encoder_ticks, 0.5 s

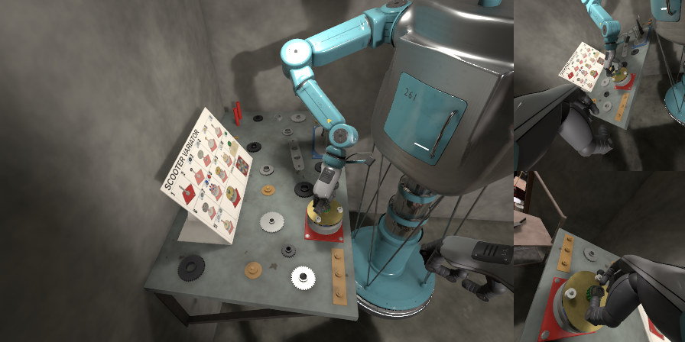R joints 84 16 -121 110 27 -58 95, 392 7 98, 0 0 -100, 88 48 0, 15, tips 17 26 107, 17 68 108, 6 44 71. L joints 42 87 -40 113 114 -63 -47, 373 350 283, 0 0 -100, -42 91 0, 14, tips 17 -27 106, 17 -68 108, 6 -44 74. Torso joints 429. Base. Camera 692 438 757, -18 -71 -69, -93 35 -12
3007,2229,674,3296,2351,1384,3124,15,17,26,107,17,68,108,6,44,71,2526,3037,1598,3330,3339,1330,1518,14,17,-27,106,17,-68,108,6,-44,74,429,0,0,2048

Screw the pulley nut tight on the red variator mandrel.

3212,2122,403,3136,2446,2071,2745,15,17,26,107,17,68,108,6,44,74,2527,3038,1598,3331,3339,1330,1519,15,17,-26,107,17,-68,107,6,-44,74,429,0,0,2048
